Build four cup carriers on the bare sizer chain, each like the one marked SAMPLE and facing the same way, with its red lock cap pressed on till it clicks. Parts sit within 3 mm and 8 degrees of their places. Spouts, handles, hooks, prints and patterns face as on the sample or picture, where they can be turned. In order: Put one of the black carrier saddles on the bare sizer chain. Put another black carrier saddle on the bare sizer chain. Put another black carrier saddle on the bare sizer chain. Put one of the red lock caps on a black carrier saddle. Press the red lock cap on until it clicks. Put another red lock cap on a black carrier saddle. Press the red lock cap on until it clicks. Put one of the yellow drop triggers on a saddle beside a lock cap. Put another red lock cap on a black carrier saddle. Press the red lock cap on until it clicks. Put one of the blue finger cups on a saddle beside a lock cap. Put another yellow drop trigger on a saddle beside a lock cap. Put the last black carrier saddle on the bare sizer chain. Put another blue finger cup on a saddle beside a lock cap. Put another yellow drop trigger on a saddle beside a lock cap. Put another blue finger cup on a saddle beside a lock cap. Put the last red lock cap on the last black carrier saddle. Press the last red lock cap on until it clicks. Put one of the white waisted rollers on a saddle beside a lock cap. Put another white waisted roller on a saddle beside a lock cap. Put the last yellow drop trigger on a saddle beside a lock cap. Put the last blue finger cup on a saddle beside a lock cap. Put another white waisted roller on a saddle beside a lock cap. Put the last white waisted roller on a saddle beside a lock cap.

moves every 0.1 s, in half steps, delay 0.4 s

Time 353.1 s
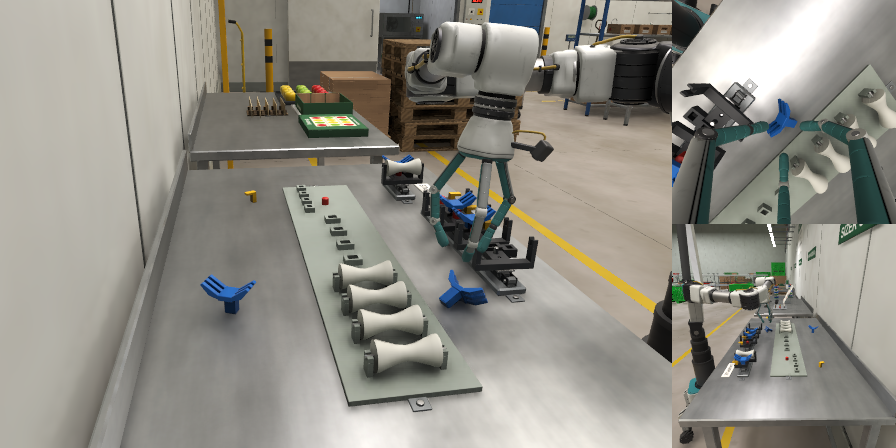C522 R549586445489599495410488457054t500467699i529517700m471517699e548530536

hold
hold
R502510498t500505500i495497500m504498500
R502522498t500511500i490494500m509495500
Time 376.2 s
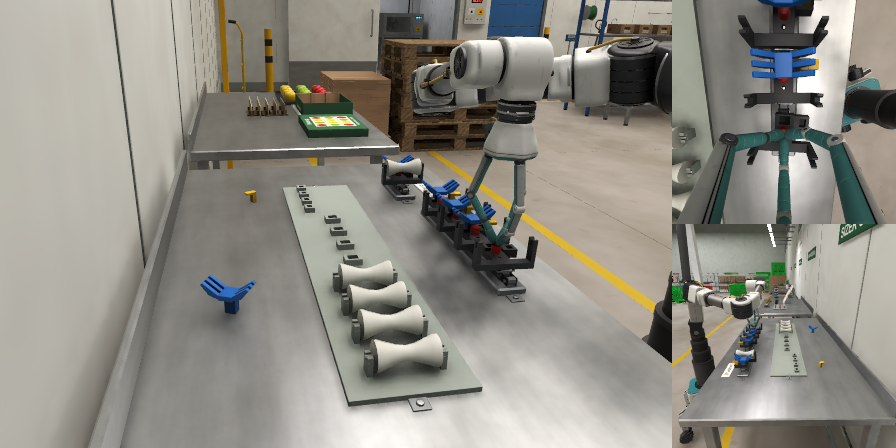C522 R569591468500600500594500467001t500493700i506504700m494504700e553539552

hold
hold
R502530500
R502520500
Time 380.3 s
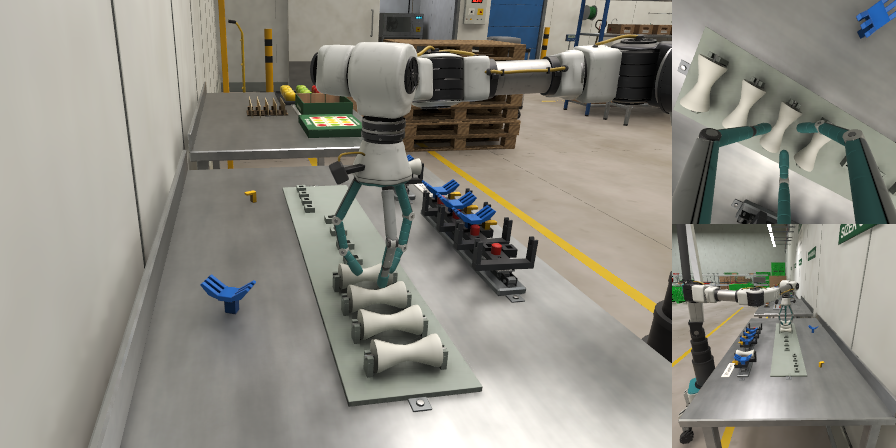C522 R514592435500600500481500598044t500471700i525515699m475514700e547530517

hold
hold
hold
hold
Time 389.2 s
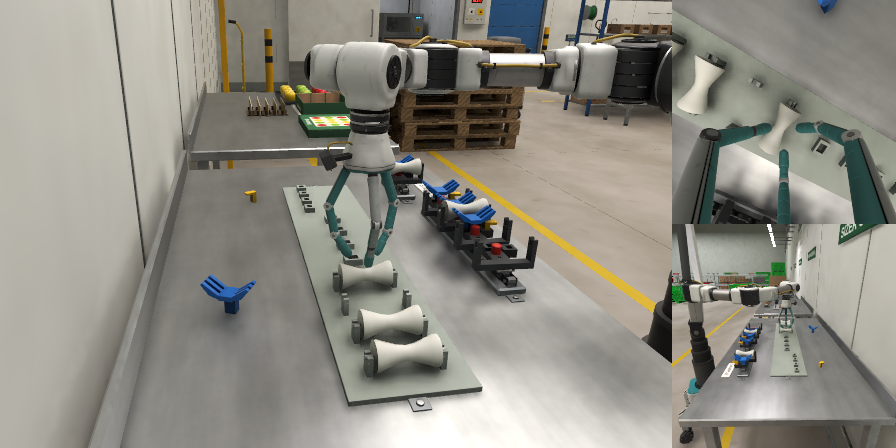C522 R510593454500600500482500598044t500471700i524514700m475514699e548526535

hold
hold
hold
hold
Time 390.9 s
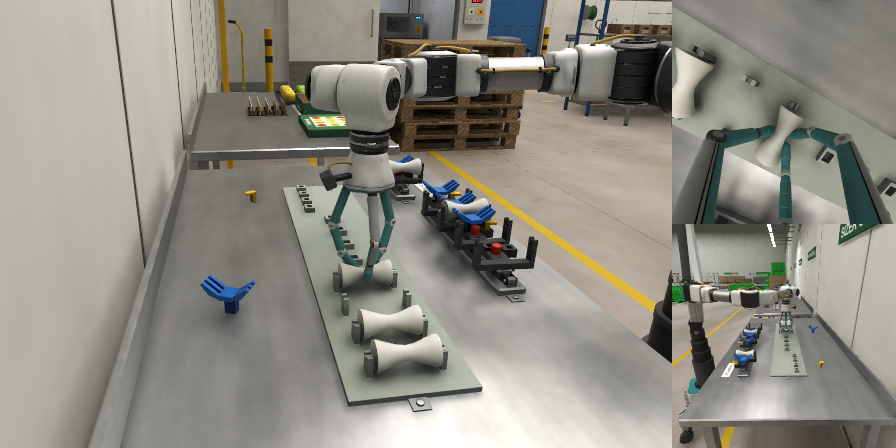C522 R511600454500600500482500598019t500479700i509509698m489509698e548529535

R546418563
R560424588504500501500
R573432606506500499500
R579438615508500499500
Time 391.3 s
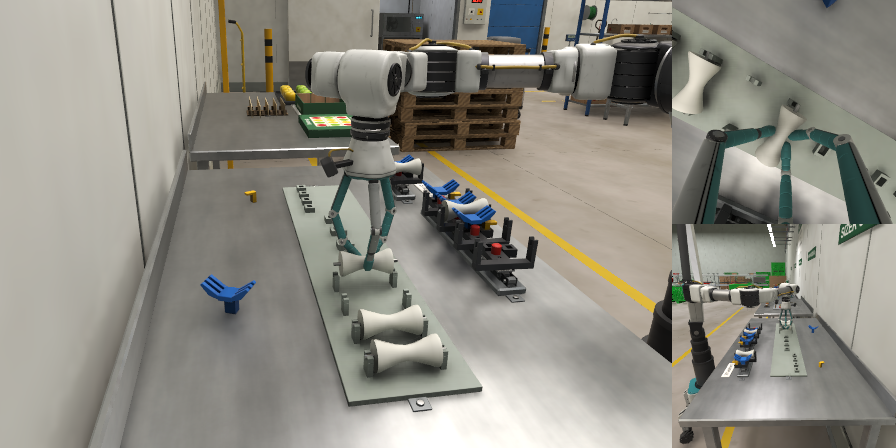C522 R511593455500600500482500598018t500480699i508509698m490509698e548527536

R581440616508500499500
R583444618510500500500
R583454620510500500500
R584464620510502502500
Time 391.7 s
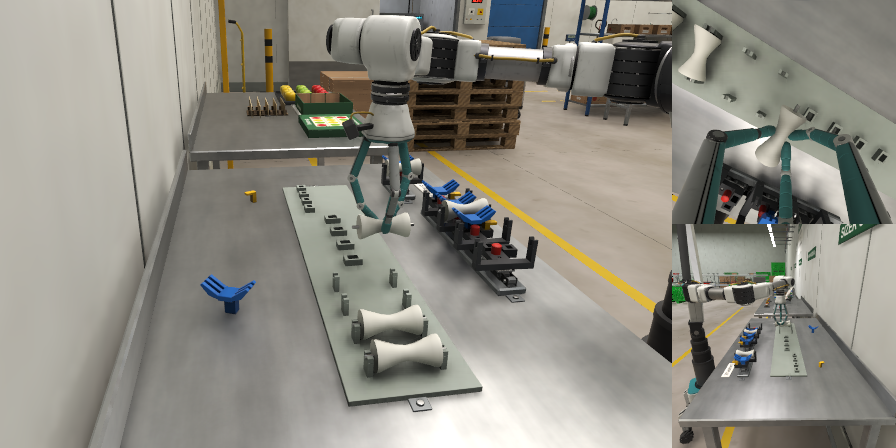C522 R520582468499600502482498598018t500480699i508509698m490509698e550522548

R586478623510502500500
R588486625510500500500
R588494625510500500500
R588502625510500500500
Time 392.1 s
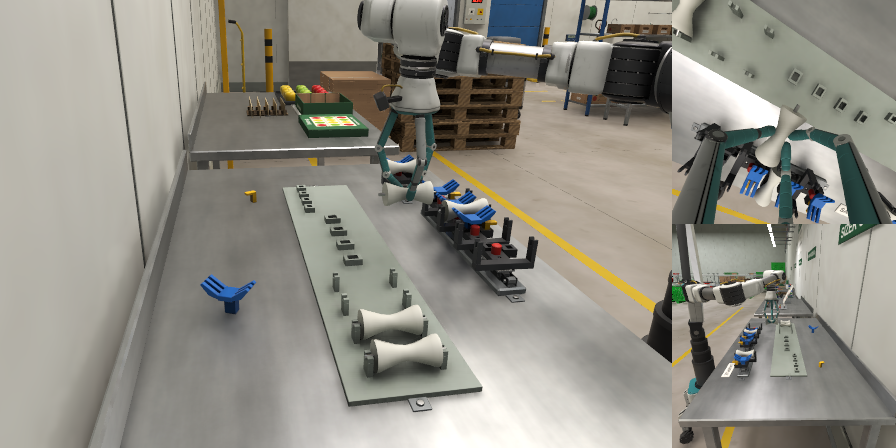C522 R532574487498600506482494598018t500480699i508509698m490509698e557519564

R584512620
R580522613508500499500
R564530588
R545536559
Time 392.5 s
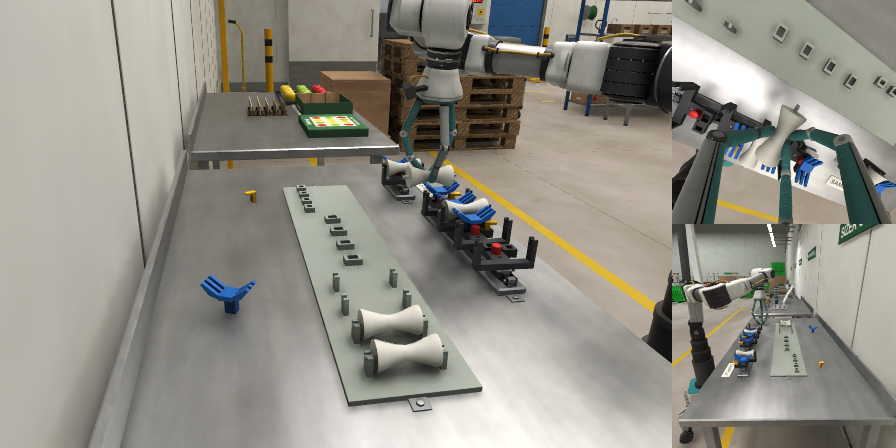C522 R545572507498599511482489598018t500480699i508509698m490509698e567520580

R525528531
hold
hold
hold
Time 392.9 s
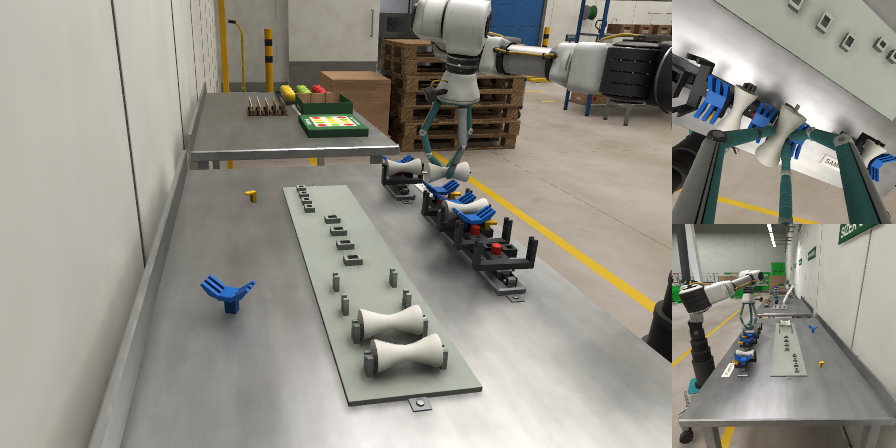C522 R556576524497599514483486597017t500480699i507509697m491509697e581522595

hold
hold
hold
hold
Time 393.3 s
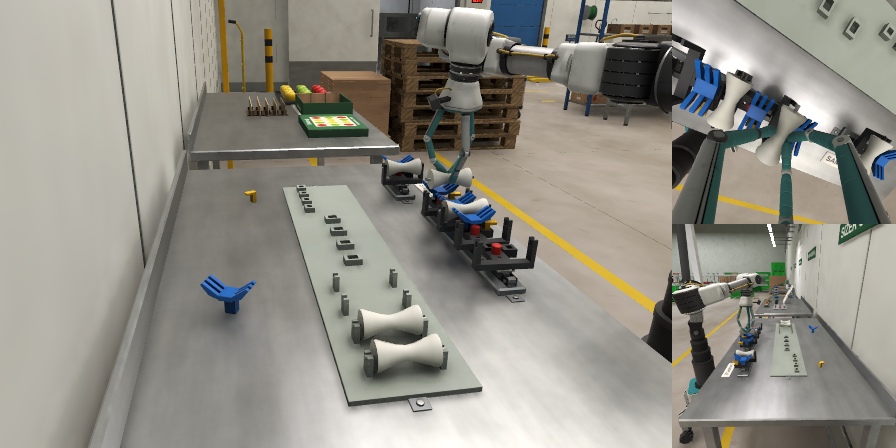C522 R558579527498599515482485597015t500480699i505508697m493509697e586523599

R501498496
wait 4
R502496498500498502500
R502496498500494502500
R502500498
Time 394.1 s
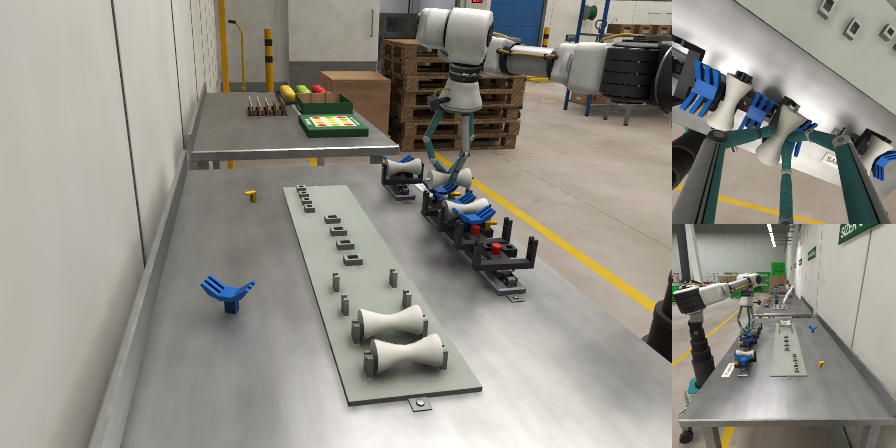C522 R558579527498599515482485597015t500480699i505508697m493509697e586523599

R504506499500496500500
R504516499
R504522499
R504524499
R504524499
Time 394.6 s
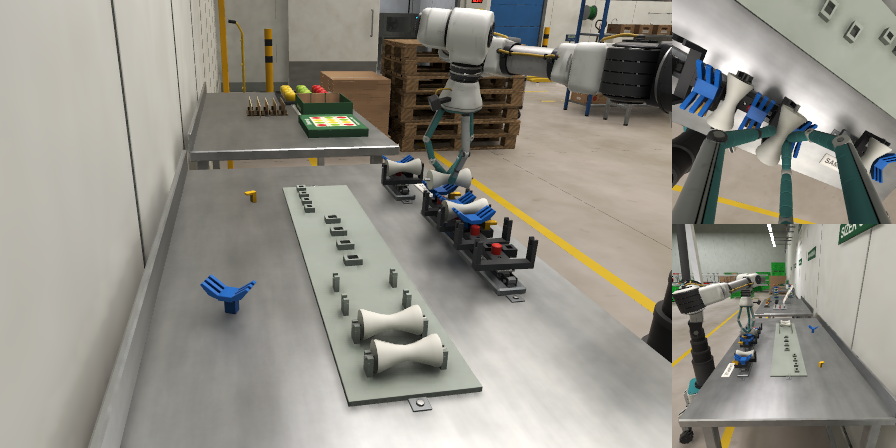C522 R558580527497599515480485597015t500480699i505508697m493509697e586523599

R502524498
R502522498
R503520496500502502500
R505518497
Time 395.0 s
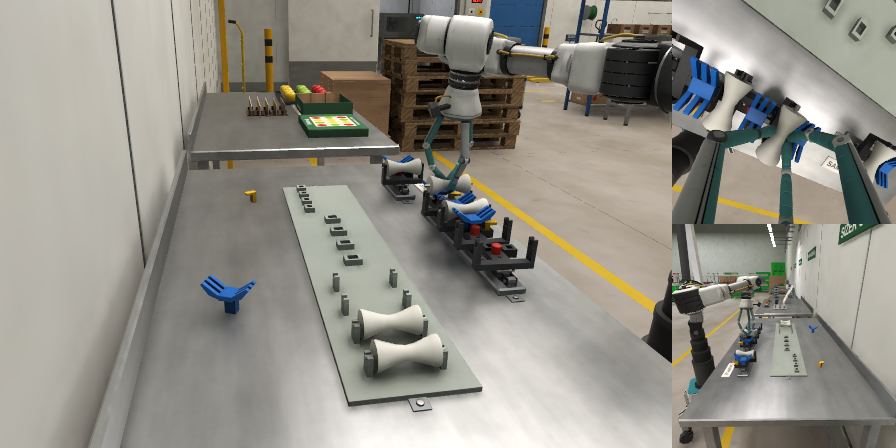C522 R558583526497599515480485597015t500480699i505508697m493509697e586523599

hold
hold
hold
hold
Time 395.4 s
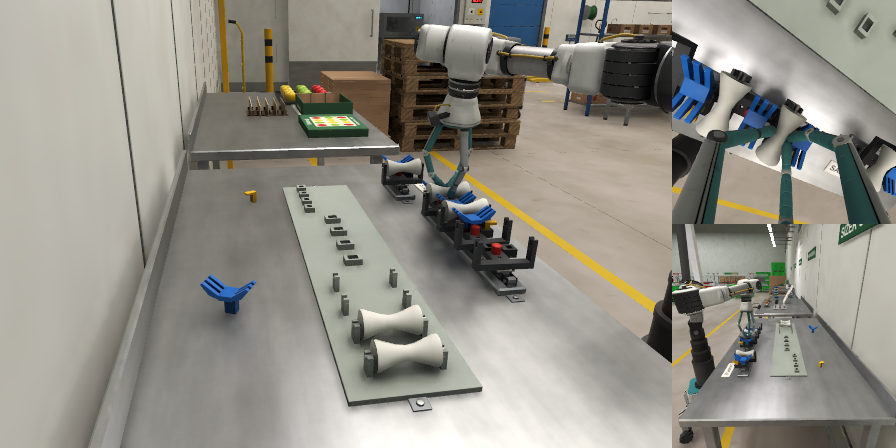C522 R558587526497599515480485597015t500480699i505508697m493509697e587523599

hold
Rt500509497i500495499m500495499
R502498500500498500500t500503499i507498501m495498501
Rt500498500i513502503m489502502
R502494498500500500500t500496500i515503503m487503502
R504480499t500496500i515503502m487503502
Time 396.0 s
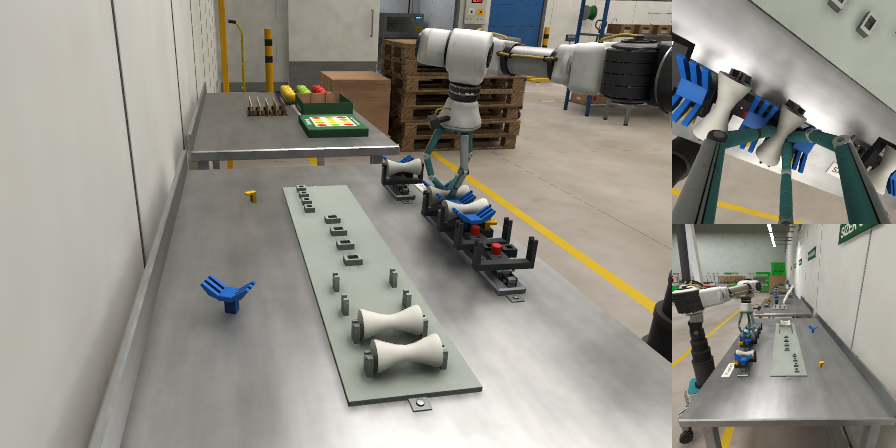C522 R558588526497599515481485597015t500480699i505509697m493509697e587523600

R502460498t500497500i511502501m491502501
R502440500492500499500t500499500i507501501m494501501
R502428502484500497500i500501500m500500501e530502524
R503438505476500496500t500501500i497500500m502500500e545504532
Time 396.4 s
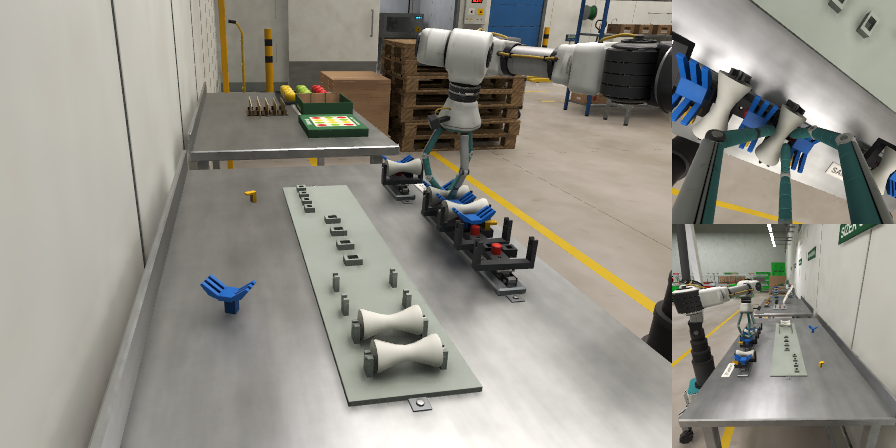C522 R558588526497599515480485597027t500477699i515511699m485511699e587523600

R503454505474500496500m503499500e549510533
R502474502481500495500i498499500
R502486500
R502494500
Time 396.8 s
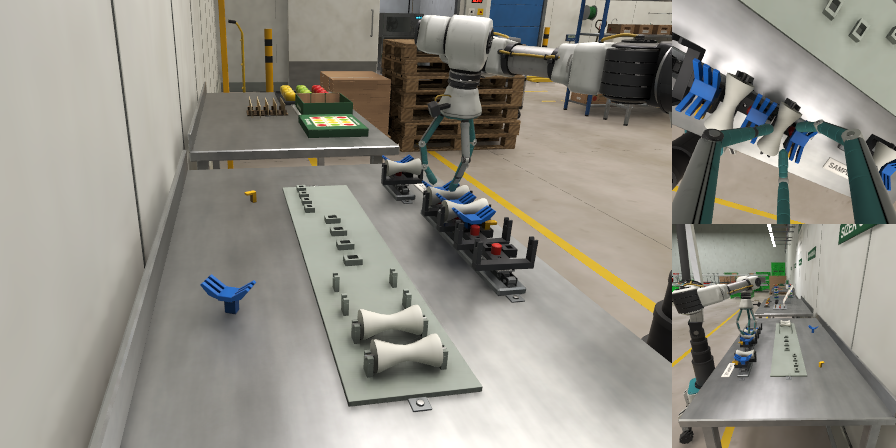C522 R558581526497599512481488597041t500475699i525513700m476513700e588523600

hold
hold
hold
B500498502
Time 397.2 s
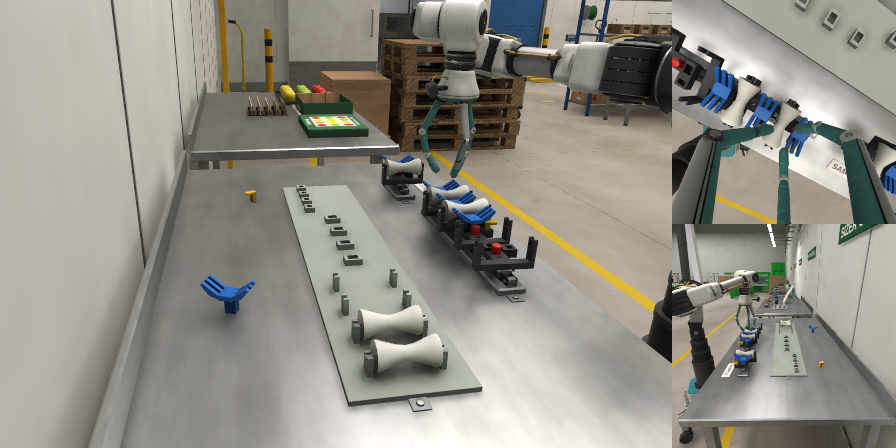C522 R558576526500600501480499598036t500476699i522512700m479512700e593524604

B499491510
B498480520
B497468531
B497458540
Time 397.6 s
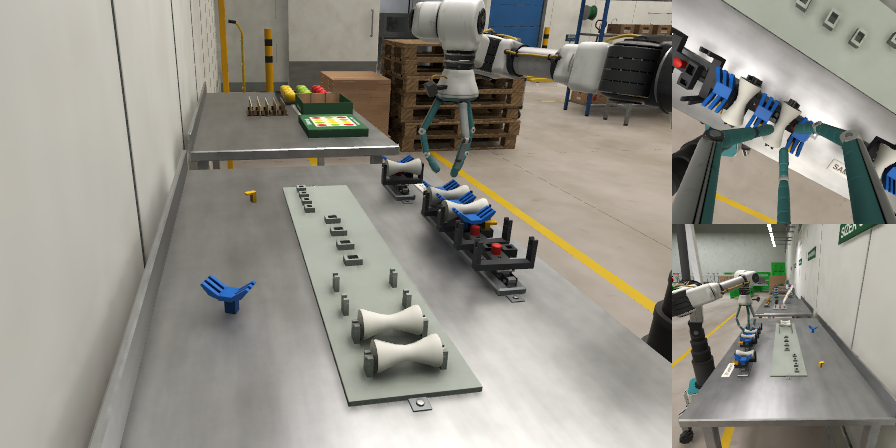C522 R558576526500600500480500598036t500476699i522512700m479512700e594524604

B497451548
B497445554
B497441559
B498439561
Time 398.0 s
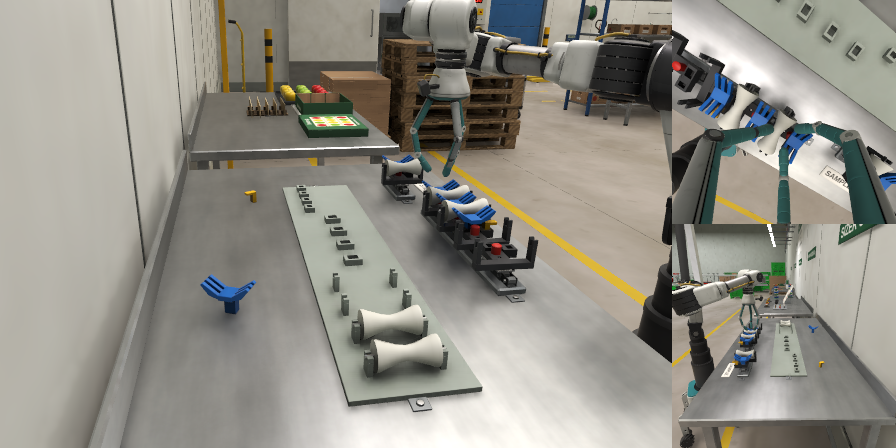C522 R551575525500600500474500596036t500476699i522512700m479512700e585524606

B498440561
B498441559
R507494495500500502500 B497445556
B497450550
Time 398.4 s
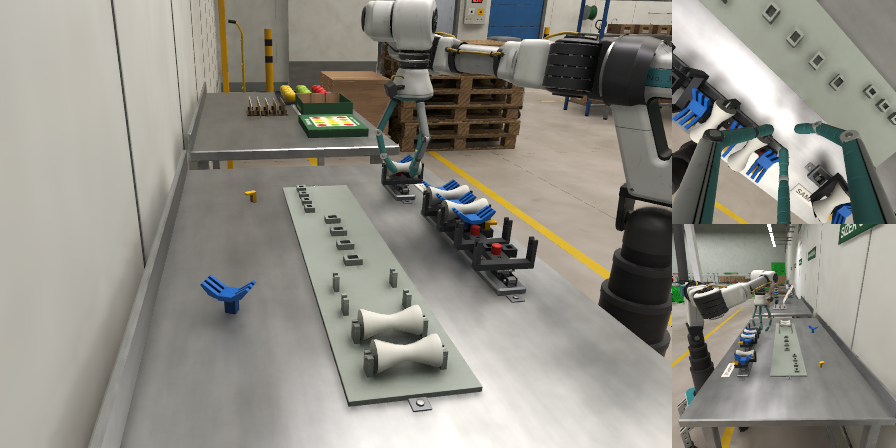C522 R533576525500600500458500591036t500476699i522512700m479512700e555524610

B497458543
R509496497 B498467534
B499477523
B499487512
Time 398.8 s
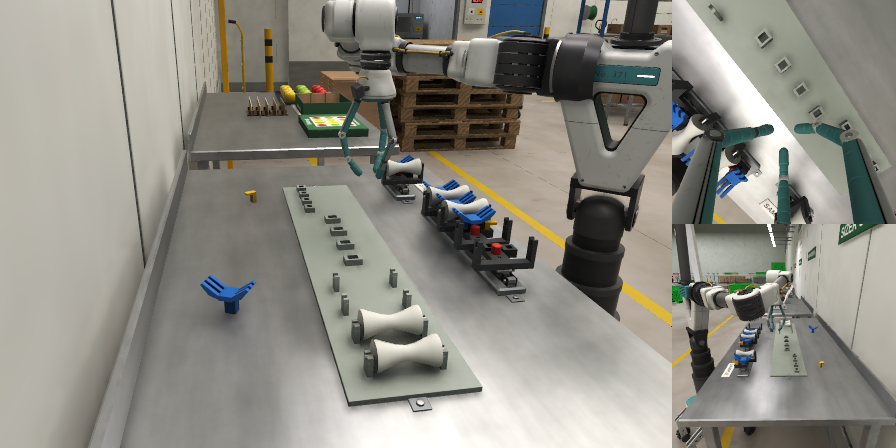C522 R515576520500600500443500582036t500476699i522512700m479512700e521524606

R508494499
hold
hold
hold
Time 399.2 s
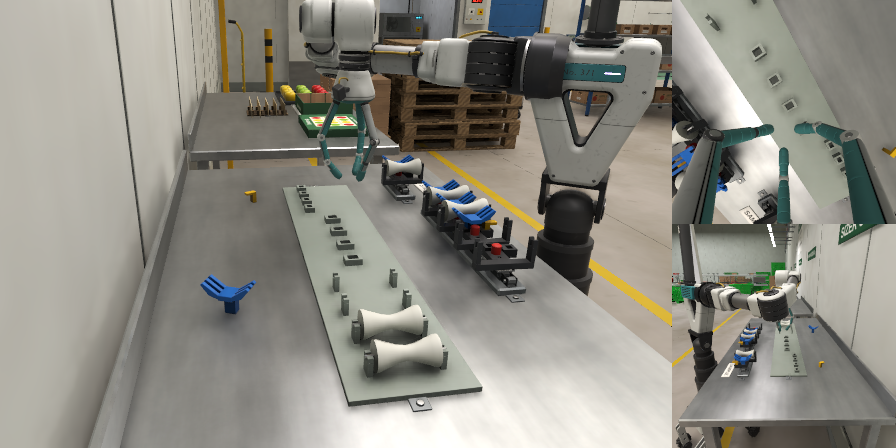C522 R506576516500600500436500577036t500476699i522512700m479512700e501524601

hold
hold
hold
hold
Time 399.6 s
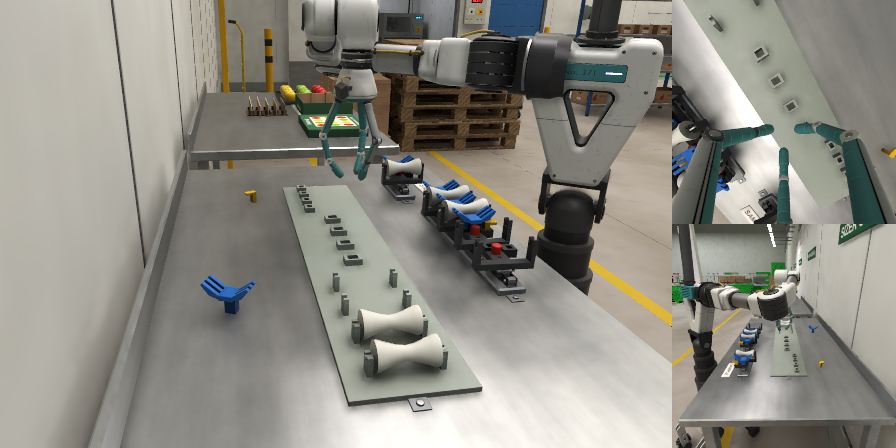C522 R507575515500600500436500577036t500476699i522512700m479512700e500524601

hold
hold
R487500514500508500500i499500500m502499500
R467502529500518500500t500505499i494496498m507496498
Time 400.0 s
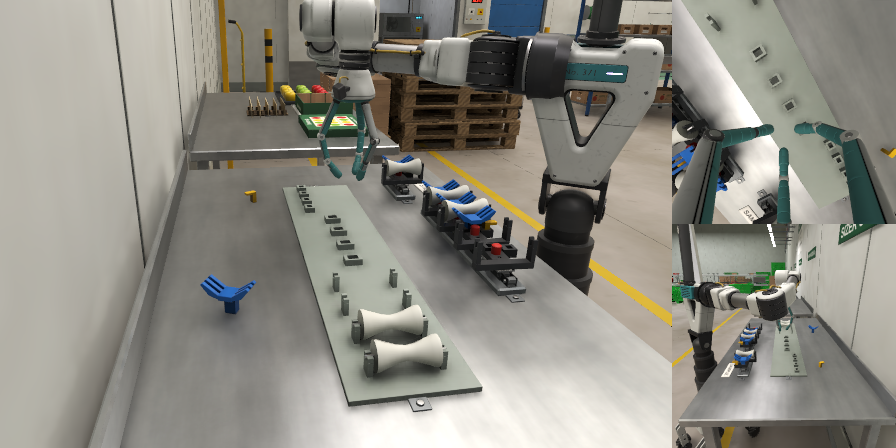C522 R506576516500600500436500577036t500476699i522512700m479512700e500524602

R436506550500540500500t500502500i498499500m503499500
R413510568500558500500i498499500m503499500
R396516581500578500500t500505499i494496499m507496498e551512570
R391520589500590502500t500501500i499499500m501499500e551512566
R391524589500600502500t500505499i494497498m505497498e544510550
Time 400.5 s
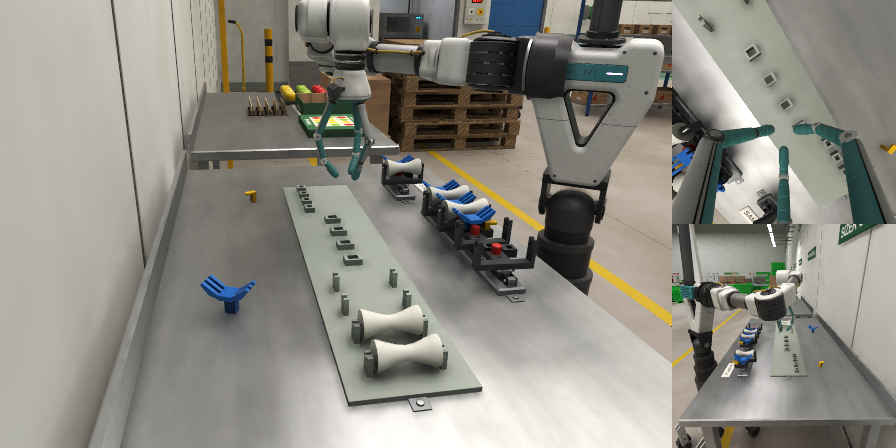C522 R503576518500600500440500580029t500478699i518510699m483510699e501524603

R394526585502604502500t500499501i503502501m496503501e537506543
R394530583502604500500e529504531
R394534583502604500500e522502524
R394540585500602502500t500499500e519502520
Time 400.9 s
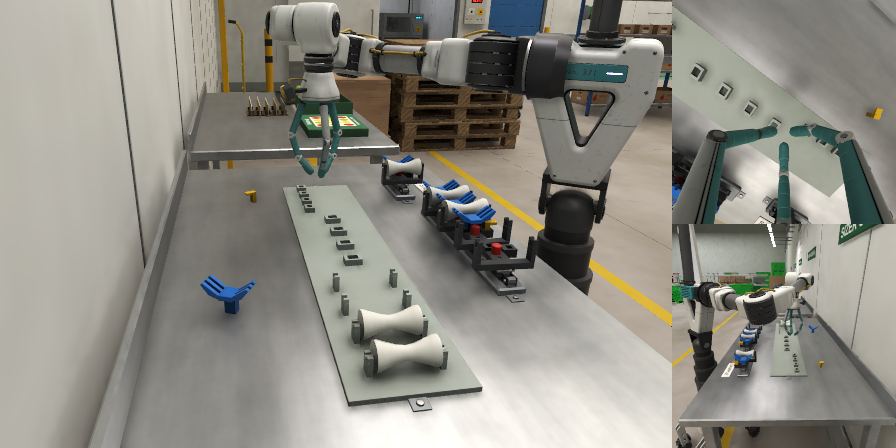C522 R487579530500600500477501597022t500481699i515508699m486508699e508526613

R391544587500600502500e514500515
R391548589502592502500e507500507
R396548583502580502500e500500500
R413542570502560502500e493502493
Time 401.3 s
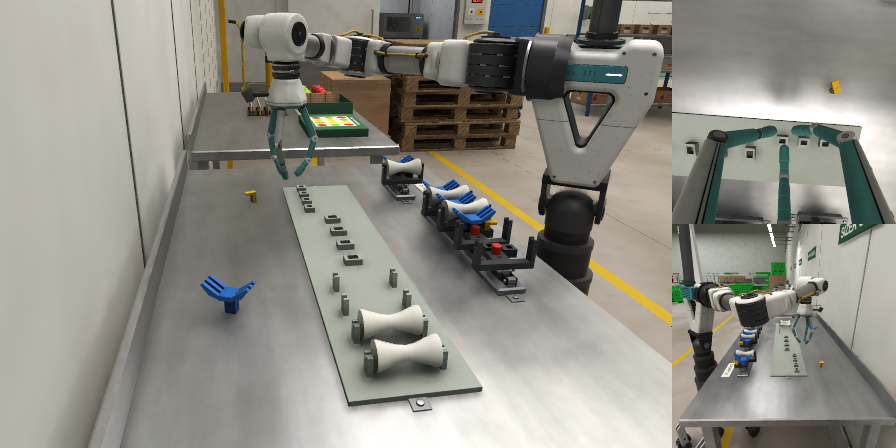C522 R470584543501600500533500595026t500481699i517510699m484510699e513526619

R436532554502542502500
R462518532
hold
R495500505500504502500
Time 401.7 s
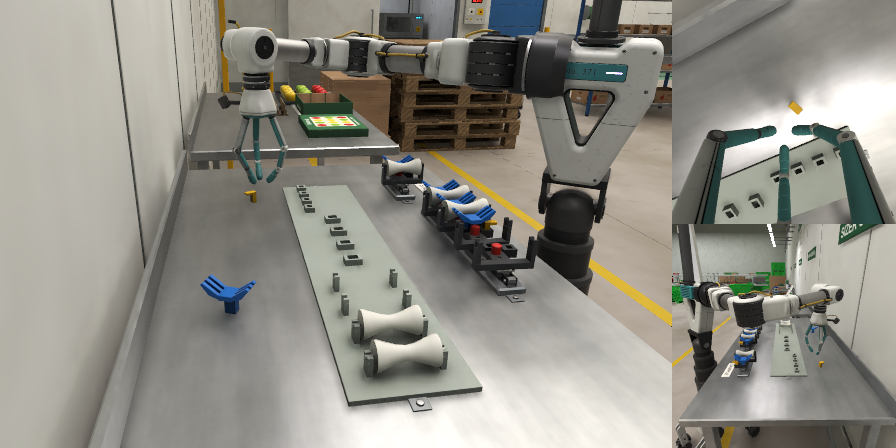C522 R453592556501600500573499568027t500480699i517510699m483510699e515526620

hold
hold
hold
R504512499
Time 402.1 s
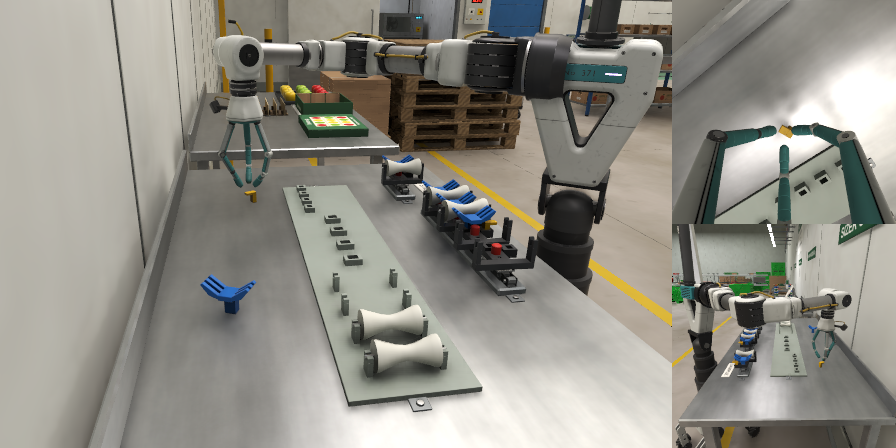C522 R446595561500600500582499558027t500480699i517510699m483510699e514527620

R504528499
R504536501
R504534501
R504522501
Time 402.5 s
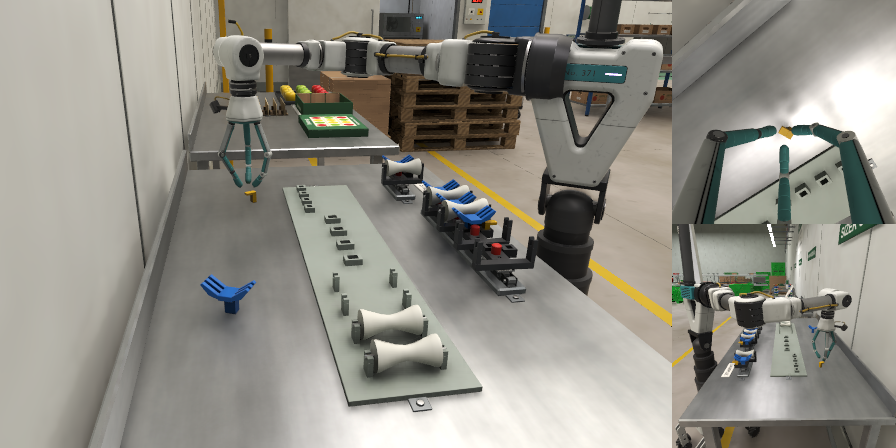C522 R446595561500600500582500557027t500480699i517510699m483510699e514527620

hold
hold
hold
hold
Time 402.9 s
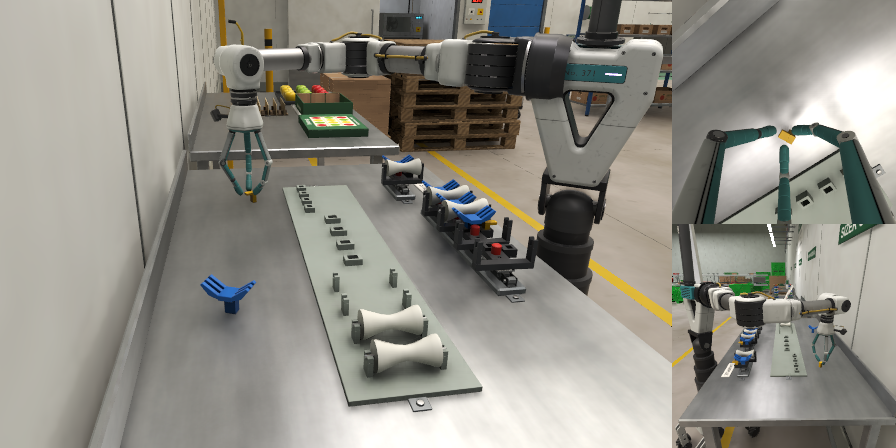C522 R446601561500600500582500557027t500480699i517510699m483510699e514527620

hold
hold
R502496502
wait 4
Rt500505500i496498500m503498500
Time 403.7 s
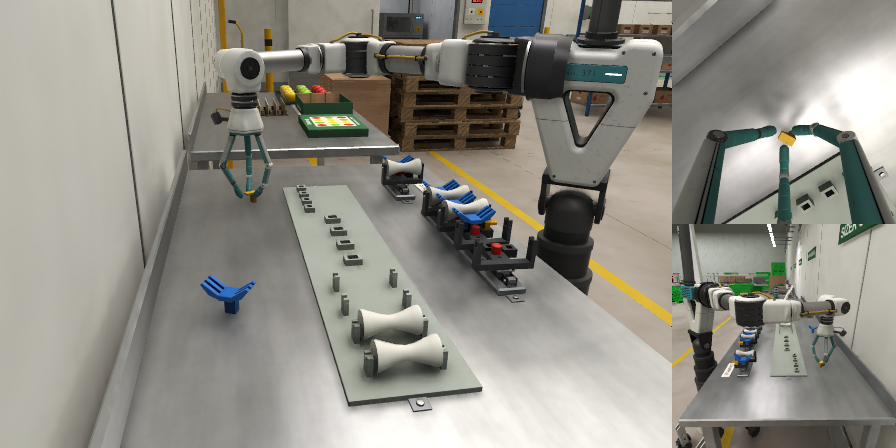C522 R446602561500600500582500557027t500480699i517510699m483510699e514527620

hold
Rt500505500i496498500m503498500
Rt500505500i496498500m503498500
Ri496498500m503498500
Rt500505500i496497500m503498500
Rt500502499i497498499m503498499
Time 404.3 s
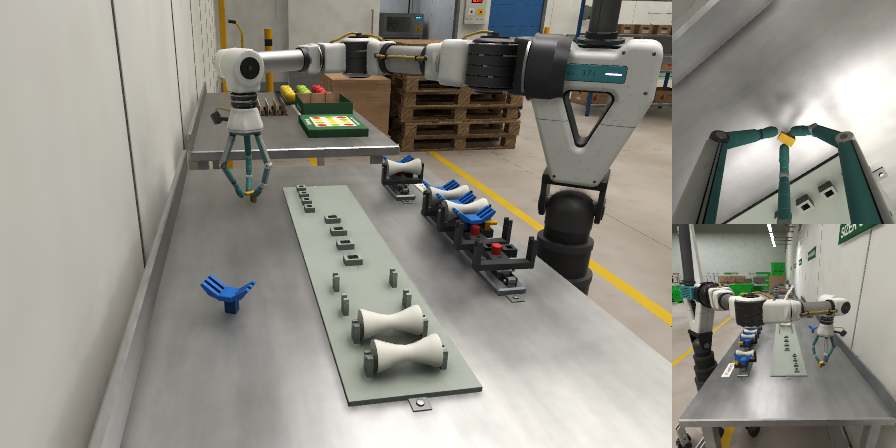C522 R446602561500600500582500557020t500484699i515509699m486509699e514526620

Rt500506498i492495497m508495497
Rt500507497i490494496m511494496
Ri490495496
R504486499
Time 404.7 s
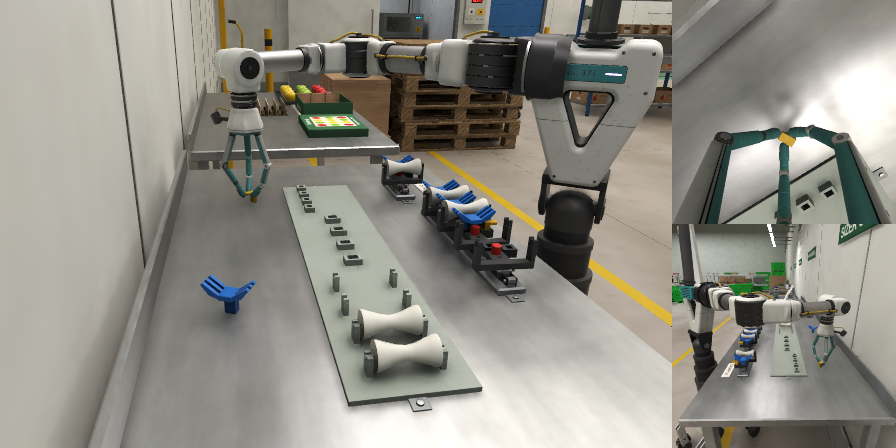C522 R446602561500600500582500557014t500488700i512507700m487508700e514526620

R507468497
R523454484500494500500
R547448462500484500500e500504500
R574450438500472500500e500504500
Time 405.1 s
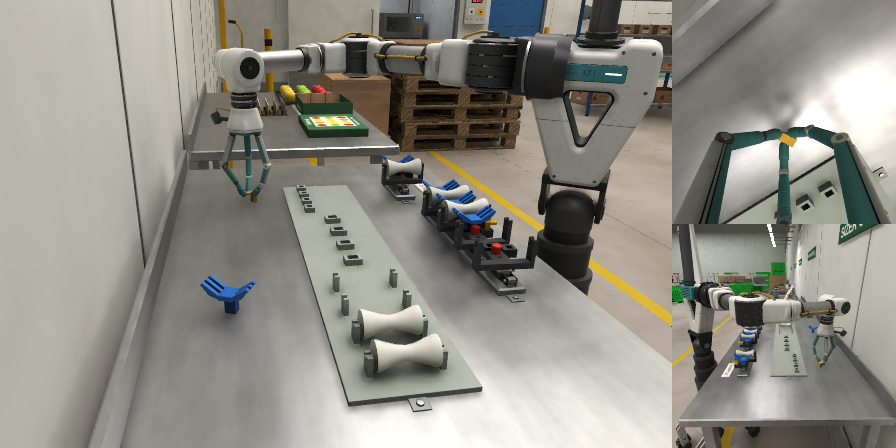C522 R446602561500600500582500557011t500490699i511506699m488507699e514526620

R595456419500460500500e495504495
R607458409500450500500e495502495
R614462406500442500500e486500485
R620464407500436498500e483502483
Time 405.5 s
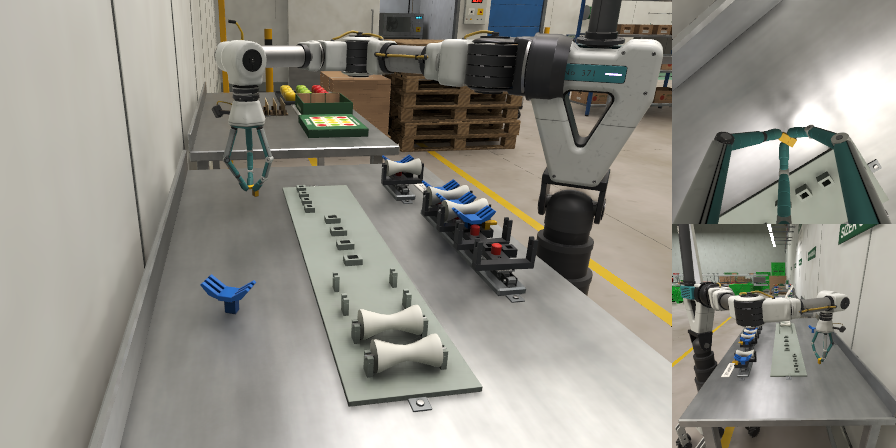C522 R448597559500600500581500559011t500490699i511506699m488507699e515526620

R620464407500430498500
R624464408500426498500
R624466408500422498500
R625468410500418498500i489496496
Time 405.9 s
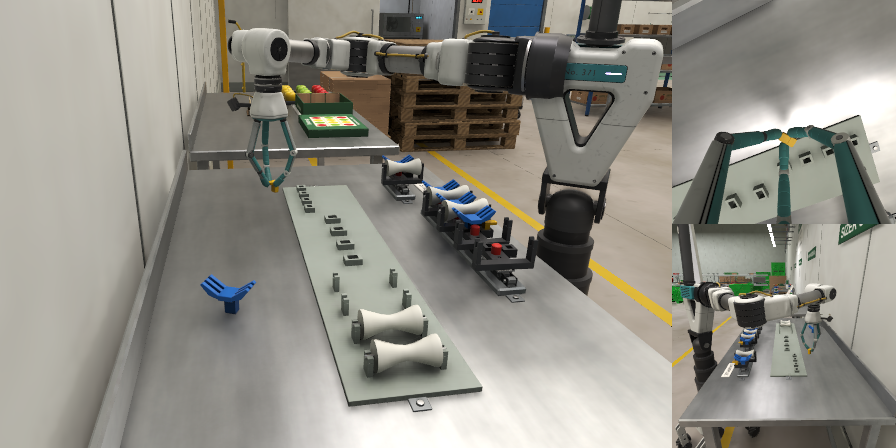C522 R463591546499600500564500577011t500490699i511506699m488507699e514527620

R625468412498414498500
R627468413498412498500
R629470415498412500500
R631472415500410500500
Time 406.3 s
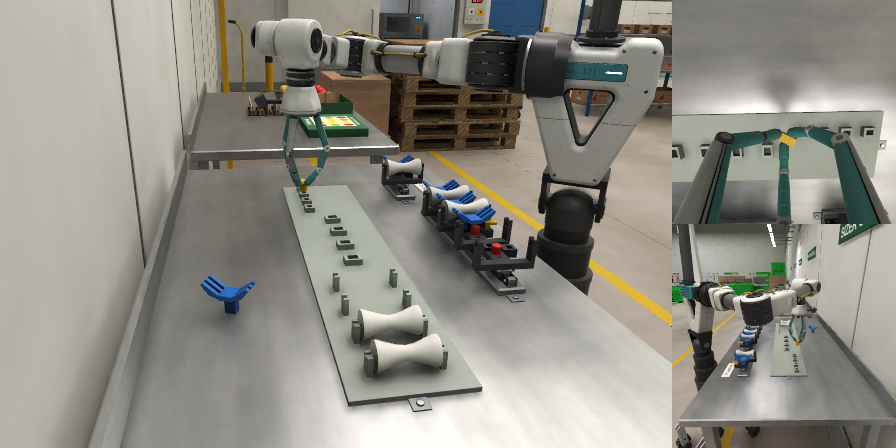C522 R482585531499600500530500595011t500490699i511506699m488507699e510526615

R632474418500410498500
R632474420500410498500t500505498m511496496
R632476420500410498500
R633478422500412498500e453480360
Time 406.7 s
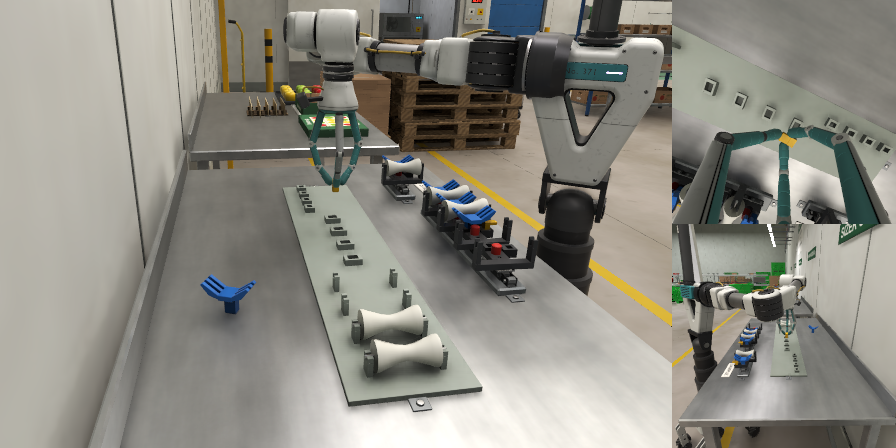C522 R501581517500600500484500599011t500490699i511507699m488507699e502524604

R635478422500414498500e461476349
R637480425500416500500e471472339
R639480427500420500500e483470331
R638486429500424500500e496474325
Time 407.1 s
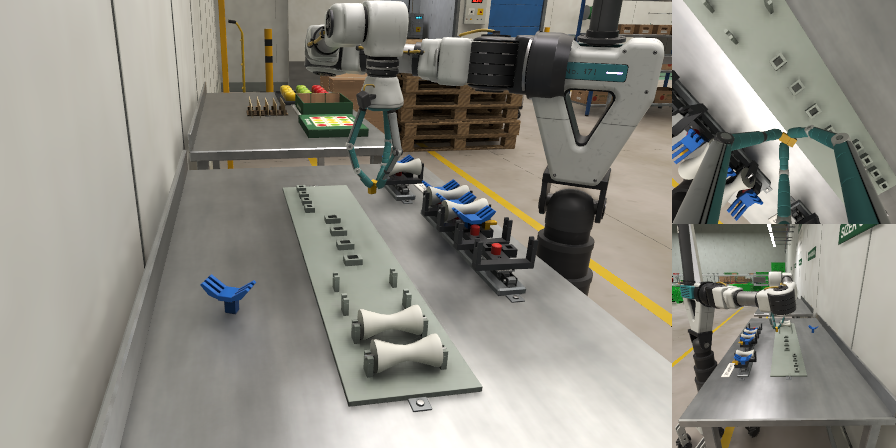C522 R521577504499600500439499580011t500490698i511507699m488507699e493522586

R640494429500428498500e511474323
R640508431498434498500e524486326
R637524435498440498500e536496332
R628542439498448498500e543510345
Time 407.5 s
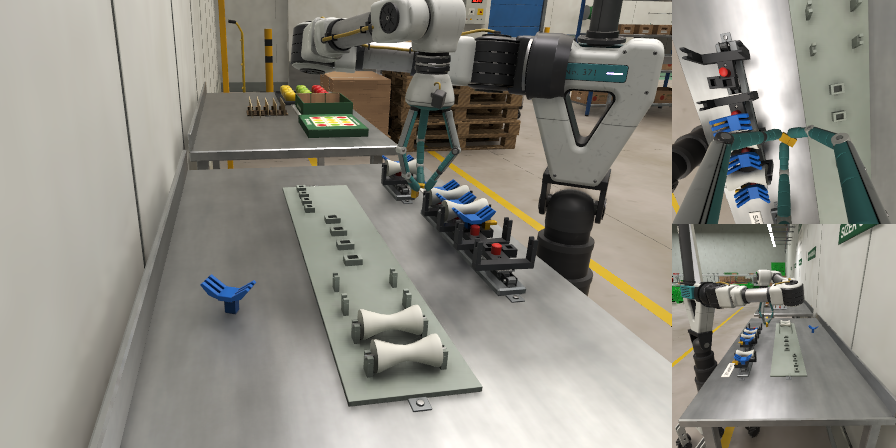C522 R541574492499600500410499544011t500490698i511507699m488507699e487517559

R617554447500458498500
R592560459500470498500
R561560476498482500500
R532550489
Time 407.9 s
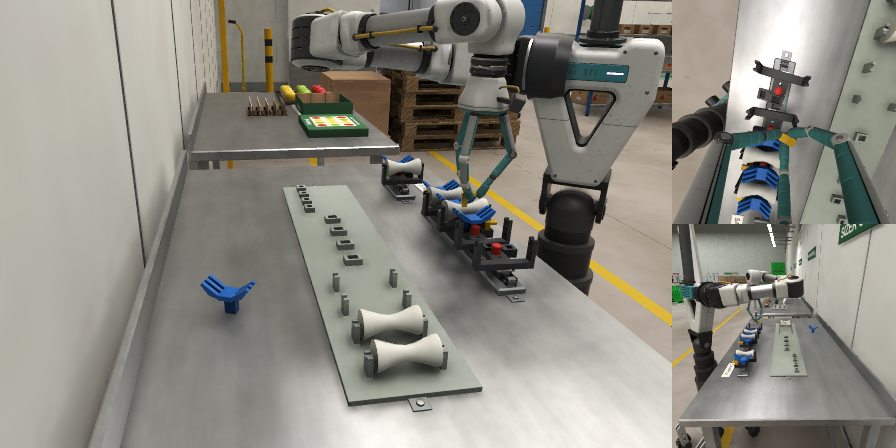C522 R563575481499600500400499509011t500490698i511507699m488507699e490514529

R513532498498496500500
Rt500504499m512496495
hold
hold
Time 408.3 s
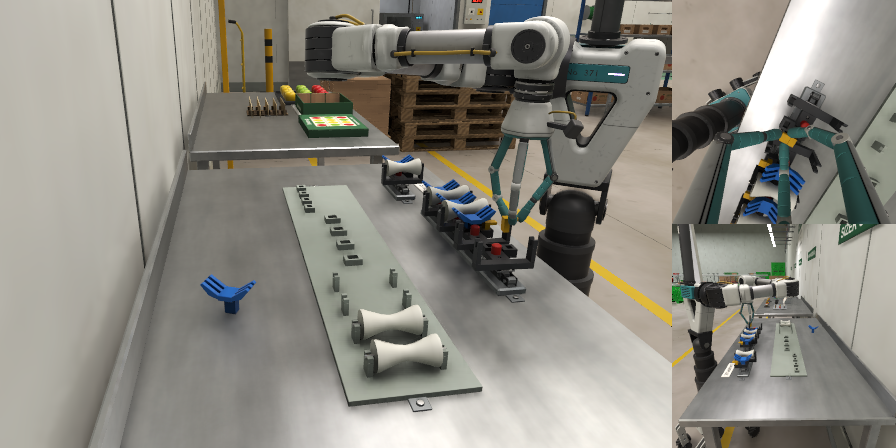C522 R578584473500600501401500489011t500490698i511507699m488507699e498517508

hold
R504500501
R506502501498502500500i488497495m510496496
R506504501
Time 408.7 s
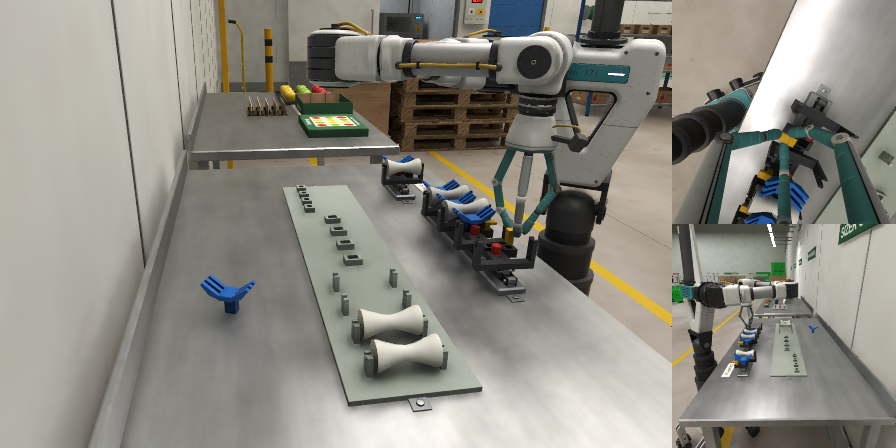C522 R579588473500600500401500487011t500490699i511506699m489507699e498519507

R506506501
R504508501
R504510501
R504512501
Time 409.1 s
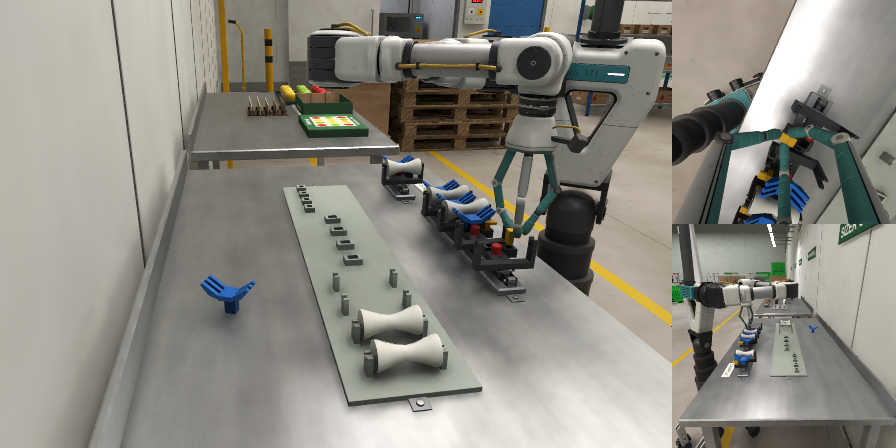C522 R580588473500600500401500488011t500490699i511506699m489507698e498519507

R504514503498500502500
R502514502496500501500
R501514504
R502508502496500501500
